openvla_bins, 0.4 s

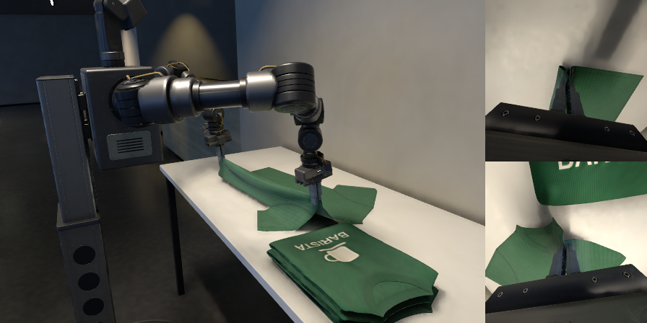R 231 122 1159, 15 93 34, -84 30 -45, 4. L -95 -14 1672, 15 93 34, 84 -30 46, 5. Base. Camera 555, -4 -96 -28

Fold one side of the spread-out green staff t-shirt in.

132 114 127 132 130 125 8 137 115 129 130 132 124 7 128 128 128
